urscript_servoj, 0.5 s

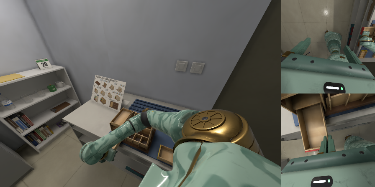R joints 54 27 -86 97 86 -132 15, 406 -191 56, 13 -46 -88, -97 -26 -1, 2. L joints 139 45 -114 107 159 -111 91, 402 219 461, 0 0 -100, 0 -100 0, 110. Torso joints 424. Base. Head -51 33. Camera 95 -70 662, 52 -66 -54, -78 -62 0
servoj([0.9463, 0.4696, -1.4986, 1.6992, 1.4967, -2.3052, 0.2614]) # right
rq_move(249) # right
servoj([2.4320, 0.7785, -1.9967, 1.8636, 2.7683, -1.9352, 1.5959]) # left
rq_move(0) # left
set_torso([0.424])
set_base([0.000, 0.000, 0.0000])
set_head([-0.8976, 0.5735])

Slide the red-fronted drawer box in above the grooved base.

servoj([0.9363, 0.5865, -1.4724, 1.7041, 1.4049, -2.2071, 0.1090]) # right
rq_move(255) # right
